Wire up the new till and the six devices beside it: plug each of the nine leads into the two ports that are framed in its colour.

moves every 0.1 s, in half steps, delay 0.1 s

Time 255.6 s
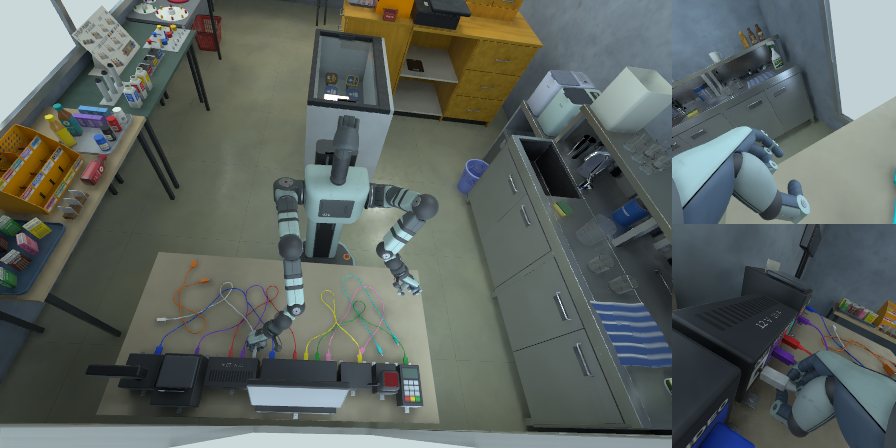C556 R454825312497590456400500508000t513535589i516542591m505538551r492536547e483742385 L607800365502591458400500496022t514484590i514437591m506464562r492466556e597702411

hold
hold
hold
hold
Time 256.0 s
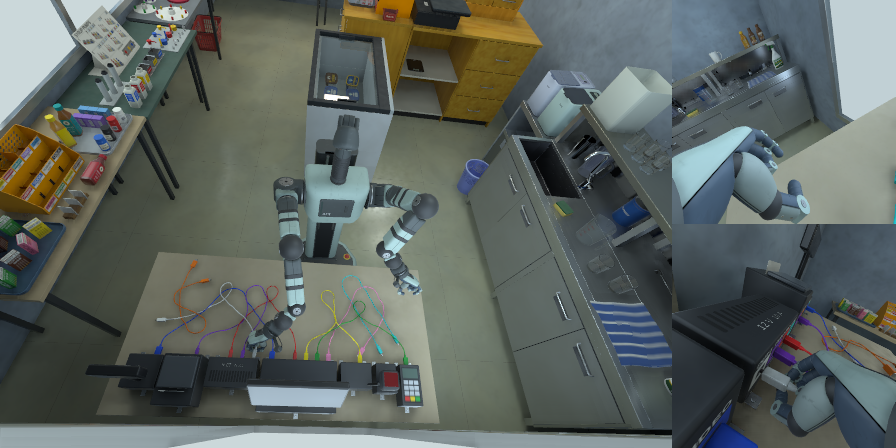C556 R454825312496590456400500508000t513535590i516542591m505538551r492536547e483742385 L607800366502591458400500496022t514484590i514437591m506464562r492466556e597702411

R497498486
R494500481
R494500479
R495502476
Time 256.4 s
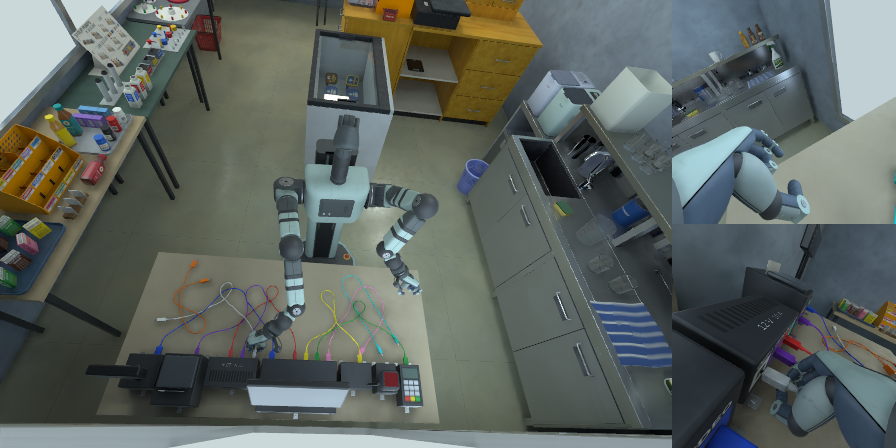C556 R453825312496590456400500508000t513535590i516542591m505538550r492536546e483744385 L607800366502590457400500496022t514484590i514437591m506464562r492466556e597702410

hold
Ri502488491
hold
R501494484
